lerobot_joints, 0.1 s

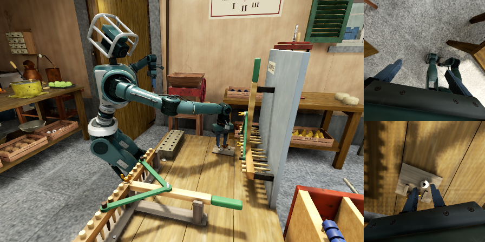R joints 75 44 -83 53 -97 81 -81, 573 -409 51, 0 0 -100, -100 2 0, 31. L joints 92 74 -65 133 110 -109 63, 298 280 278, 0 0 -100, 0 -100 0, 110. Torso joints 335. Base. Camera 93 -1266 571, 26 89 -37, 96 -28 -1
{"right_j1.pos": 74.6, "right_j2.pos": 44.3, "right_j3.pos": -82.6, "right_j4.pos": 52.5, "right_j5.pos": -96.5, "right_j6.pos": 80.8, "right_j7.pos": -81.0, "right_grip.pos": 28, "left_j1.pos": 92.1, "left_j2.pos": 73.8, "left_j3.pos": -64.9, "left_j4.pos": 133.2, "left_j5.pos": 109.9, "left_j6.pos": -109.0, "left_j7.pos": 63.0, "left_grip.pos": 100, "t1.pos": 335.5, "forward.pos": 0.0, "left.pos": 0.0, "turn_left.pos": 0.0}

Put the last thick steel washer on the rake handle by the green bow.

{"right_j1.pos": 73.8, "right_j2.pos": 43.8, "right_j3.pos": -82.6, "right_j4.pos": 51.5, "right_j5.pos": -96.6, "right_j6.pos": 79.8, "right_j7.pos": -80.4, "right_grip.pos": 28, "left_j1.pos": 92.1, "left_j2.pos": 73.7, "left_j3.pos": -65.0, "left_j4.pos": 133.2, "left_j5.pos": 109.9, "left_j6.pos": -109.0, "left_j7.pos": 63.0, "left_grip.pos": 100, "t1.pos": 335.4, "forward.pos": 0.0, "left.pos": 0.0, "turn_left.pos": 0.0}
